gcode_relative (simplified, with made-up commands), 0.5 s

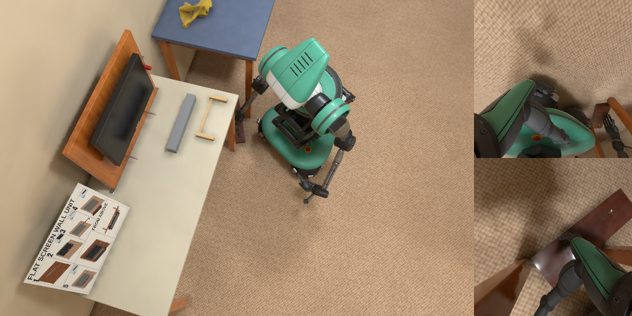R 338 -326 87, 30 54 -79, -9 -81 -58, 96, tips 15 -36 107, 21 130 107, 4 130 108, -12 131 104, -31 125 83. L 272 263 279, -6 -96 -27, 10 -27 96, 96, tips 15 12 123, 21 -106 124, 4 -106 125, -13 -106 122, -28 -104 102. Base. Camera 955 518 2302, -21 -29 -93, -78 63 -2

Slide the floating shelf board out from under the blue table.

T1 G91 G1 X0.1 Y11.4 Z-2.7 A0.9 B0.1 C0.0 S96.0
